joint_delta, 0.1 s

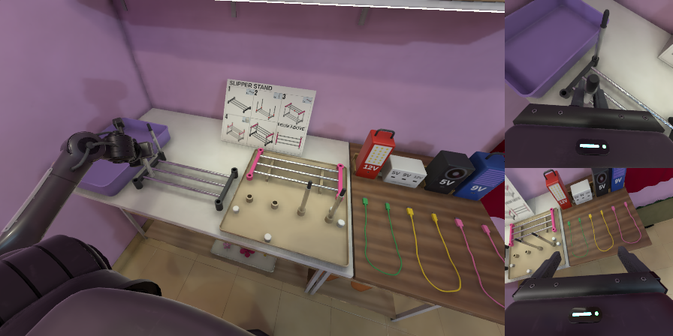R joints 68 116 -47 142 -57 6 -47, 411 -345 344, 67 11 -73, 0 -99 -15, 110. L joints -24 52 41 102 -54 -49 -87, 446 638 167, 50 49 -72, 70 -71 1, 15. Torso joints 731. Base. Head 26 45. Camera 125 37 664, 63 31 -71, 44 -90 0

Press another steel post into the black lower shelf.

L494502506487516497495486 B500500500
